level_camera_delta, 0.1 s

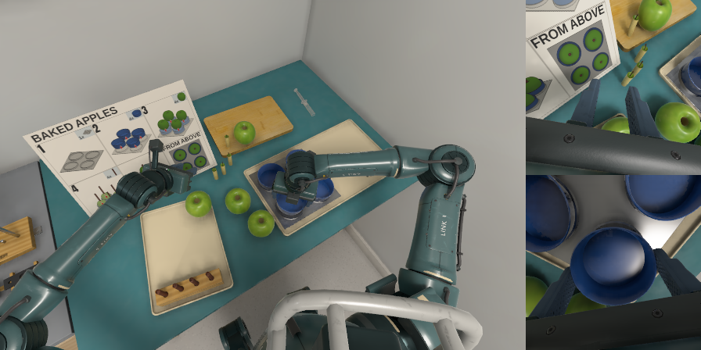R 101 705 333, 2 100 9, 97 1 -25, 92. L -205 626 385, 22 70 68, 95 0 -32, 32. Base. Camera 774, 2 86 51, 100 -2 0

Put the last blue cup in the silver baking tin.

R500505500500500500494 L500500500 B500500500
